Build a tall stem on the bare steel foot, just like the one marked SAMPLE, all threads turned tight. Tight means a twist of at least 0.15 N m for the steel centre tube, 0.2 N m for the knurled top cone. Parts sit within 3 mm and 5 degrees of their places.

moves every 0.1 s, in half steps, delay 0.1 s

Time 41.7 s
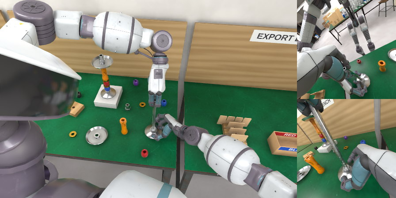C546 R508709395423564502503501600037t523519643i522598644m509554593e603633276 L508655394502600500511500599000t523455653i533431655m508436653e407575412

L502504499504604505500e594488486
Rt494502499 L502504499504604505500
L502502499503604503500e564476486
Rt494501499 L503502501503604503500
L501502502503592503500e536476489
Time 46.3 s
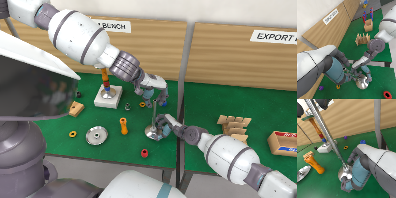C546 R508709395423564502503501600038t522518642i522598644m509554593e603633277 L507655393500600499423499437027t522466653i533419654m509418655e386551408

L505502502503410501500
L504502500501406502500e601508507
Ri499497500 L502508499499400503500e616512502
L505504502501396502500e617514498
L505502502500394504500e616510492
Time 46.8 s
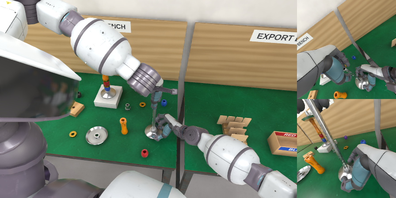C546 R508709395423564502503501600038t522518642i522599644m509554593e603633277 L508655394502600499502499400027t522466653i533419654m509418655e410556409

L503502503500394504500e607510487
L502508499498394505500e592514487
Rt494502500 L503500503499396503500e579494481
L500504500499430503500
L503500501500472504500
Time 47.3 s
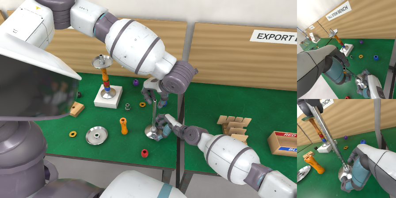C546 R508709395423564502503501600038t522518643i522598644m509554593e603633277 L508655394502600501577499436027t522466653i533419654m509418655e429557406

Ri499496500
hold
L501504502498500501500
Rt495503499
L501502502t500498500i500502500m500503500
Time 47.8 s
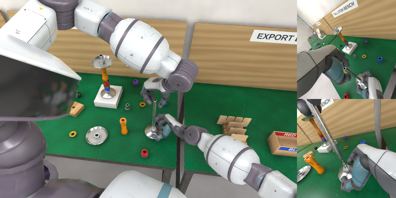C546 R508709395423564502503501600038t522518643i522598644m509554593e603633277 L508655394500600500580500440027t522466653i533419654m509418655e431557406

Lt500496500i500504500m500506500
L501502502500502500500i500504500
Lt500496500i500505500m500506500
L501502502500502500500t500497500i500505500m500506500
Lt500497500i500505500m500506500
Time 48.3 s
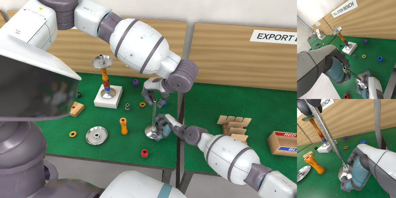C546 R508709395423564502503501600038t522518643i522598644m509554593e603633277 L508655394500600500580500439016t522461653i533424655m509425655e431557406

Ri499495500 L501502502500502500500t500496500i500505500m500506500
L501502502500504500500i500505500m500501499
Lt499496500i500505500
Ri499495499 L503502501500502500500t499496500i500500499
L503502503500506500500t500496500i500499499
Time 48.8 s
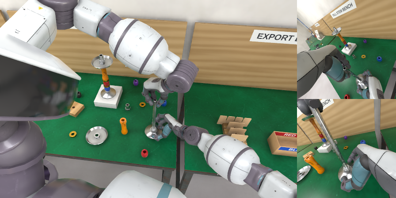C546 R508709395423564502503501600038t522518643i522598644m509554593e603633277 L508655394500600501578500437006t521456653i534430655m510428654e431557406

L503502501498514501500t500498500e497490499
L501502502500532500500t500498499i499505499m499502499
Ri499494499 L501500502500566500500t501495498i499508499m499504499e466472502
Rt494503498 L501500502500594500500t501493498m499505499
L500500500500604500500t501492497m500504498e426464506
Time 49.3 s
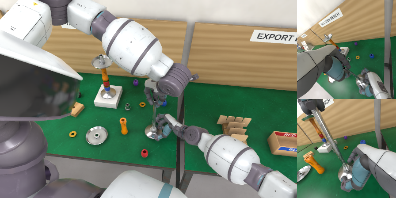C546 R508709395423564502503501600038t523518643i522598644m509554593e603633277 L508655394499600500541500409003t522454653i534432655m508430654e425551406

Ri499494500 L500502500499604498500t500491497m500504498e411466506
L500502500499602498500i499505498m500504498
L501500502499600498500e391486505
Rt495503499 L499500503499598498500e393490500
L501500502499594498500t499492497e401494497
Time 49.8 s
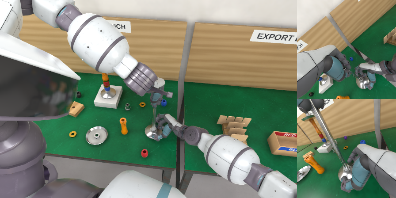C546 R508709395423564502503501600038t522518642i522598644m509554593e603633277 L508655393499600501450500413001t522453652i534433654m508430654e400545407

L501500502498588496500e418492492
Rt495504499 L501500502497586497500
L503500501497586499500e470452480
L503500501497574499500
L504500500497546499500
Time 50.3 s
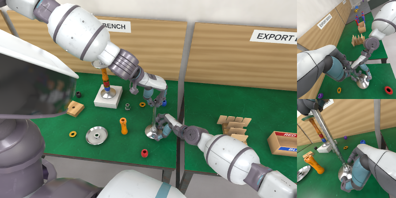C546 R508709395423564502503501600038t522518642i523598644m509554593e603633276 L507656394499600501405500469001t522453652i534434654m508431654e388539404

L504500500497524499500
L503500501497516499500
Rt495504499 L504500498498516501500
L504500498498514501500t498491497i499502499
L504500498498514501500e544454477
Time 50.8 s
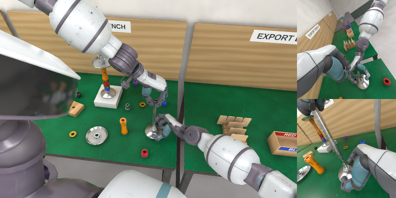C546 R508709395423564502503501600038t522518643i523598644m509554593e603633277 L507655394500600500400500492001t522453652i534434654m508431654e396525398

L503500501500514500500e530472485
L503500503500514500500e503502501
L504500500500514500500
Rt495504499 L504500500498514501500
Ri499495500 L504500500498516501500
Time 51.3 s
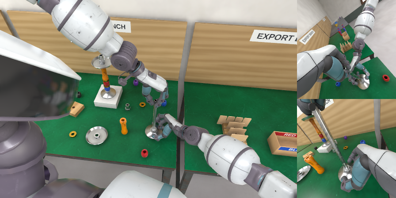C546 R508709395423564502503501600037t522518642i523597644m509554593e603633277 L507655394500600501400500506001t522453652i534433654m508431654e394528400

L503502501498526501500
L503500501500538500500e438622538
L501500502498544501500
L503500501498550501500
L503502501498562501500e498598520
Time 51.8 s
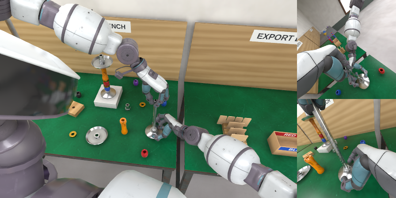C546 R508709395423564502503501600037t522518642i523597644m509554593e603633276 L507655394500600501408500540001t522453652i534433654m508431654e381556408

Ri499496500 L503502501499572503500t497491497i499503499
L503502501499584503500e553570516
L502502499497594503500t501491497i499504498
Rt495505499 L504502498497600503500e592542511
L504502498500604504500e607522506
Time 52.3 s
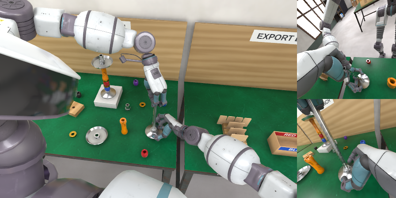C546 R508709395423564502503501600037t522518642i523597644m509554593e603633277 L508655395502600501464500593001t522453652i534433654m508431654e394574412

L504502498500606504500e611512500
L503502497500608504500e611504494
L501502497502608506500e606496489
Ri499497500 L501502497502608506500e600478485
L501502497502606506500e591470483
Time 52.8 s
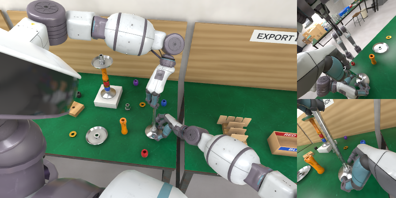C546 R508709395423564502503501600037t522518642i523597644m509554593e603633276 L508655395502600500550499587001t523453652i534433653m508432653e416575411

L501502497502606506500e571470483
L501500497502608506500
L499502498502602504500e538476488
L499500498503566503500
L497500499503526503500
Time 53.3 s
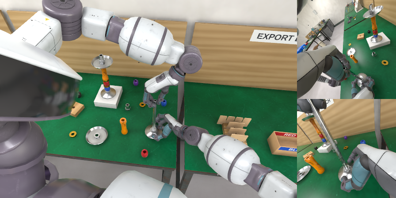C546 R508709395423564502503501600037t523518642i523598644m509554593e603633277 L509655394501600499600499508001t524453652i534432654m508432653e432566407

hold
hold
Li498505499
Ri499497501 L498500501501498502500t499495499i499501500m500499500
L498502501501492502500t498503500i500494500m501494500
L498502501498480501500t498509501i501489501m501489501
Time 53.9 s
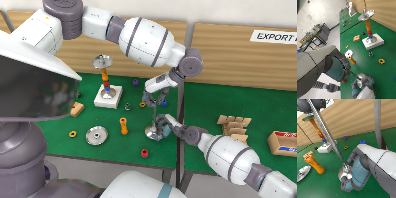C546 R508709395423564502503501600037t522518642i523597644m509554593e603633277 L509655394501600500600499508003t523454652i534431654m508430653e433566407

Ri498498500 L498502501498446501500t498511501i501489500m501489501e487518506
L497502503500412500500t499509501i500492500m500493501
L498502505500396500500t500504500i499497500m500498500e455524513
L498502505498392501500t500501500e443518514
L497500503497392499500e424514515
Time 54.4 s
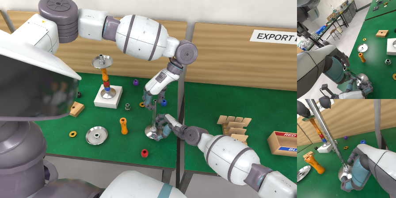C546 R508709395423564502503501600037t522518642i522598644m509554593e603633276 L508655394500600501574499567024t521464653i534420654m509420654e427571409

L496504502497392499500i500501500e409516515
L497500503497392499500e401508512
Rt495504499 L499500503497392497500e392498507
L498500501497392497500e390490502
L498500501497394497500e392482496
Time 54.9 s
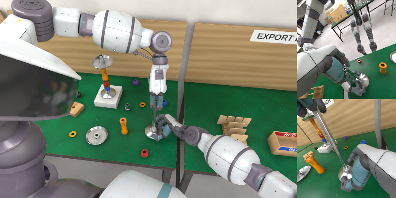C546 R508709395423564502503501600037t522518642i522598644m509554593e603633276 L508655394499600501474498597024t521464653i534420655m509420654e399571412

L498500501497400497500e405468491
L498500501498404496500
L500498500498412496500e440434482
L498502496498422496500
L501500497498438496500e496406480
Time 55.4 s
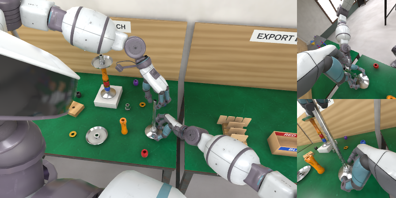C546 R508709395423564502503501600037t522519642i522598644m509554593e603633276 L507655394499600501410499544024t521464653i534420655m509420654e383555408

L501502497499456498500
L502502499500466500500
Ri499498499 L503502501500470500500
L502502499499470498500
L503500501500472500500e596376444
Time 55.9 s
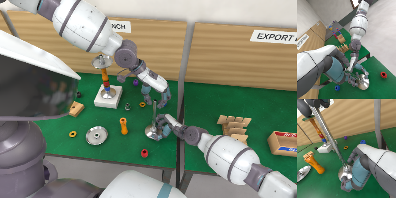C546 R508709395423564502503501600037t522519642i522598643m509554593e603633276 L508656393500600500401500510024t521464653i534420655m509420654e393530401

L500500500499478503500e571414457
Rt495503500 L498502501499486503500e529466481
Ri498497501 L497502503500488500500e501496497
Rt495502500 L500502504500488500500e479520511
L503502503500488500500e462540523
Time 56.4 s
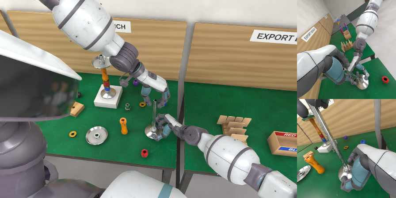C546 R508709395423564502503501600037t522518642i522598644m509554593e603633277 L507655393500600500400500496024t521464653i534420655m509420654e402519395

L503502501500488500500
L502500504500488500500
L499504503500488500500
L502502504500488500500
L502502504500490500500
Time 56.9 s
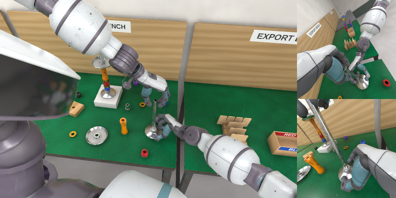C546 R508709395423564502503501600037t523518642i522598644m509554593e603633277 L507656393499600500401499484024t521464653i534420655m509420654e392531401

L502500504499490498500
L501502502499488498500
Ri499498500 L500502500500488500500
L501502502500488500500
L503502501500484500500
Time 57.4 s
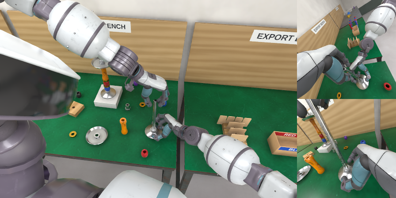C546 R508709395423564502503501600037t523518642i523598644m509554593e603633277 L507655393500600500403500474024t521464653i534420655m509420654e388536403

L503504501500458500500e491542515
L503502503500430500500
L503502503500416500500e532542519
L503500503500412500500
L504502500501408502500e586510509
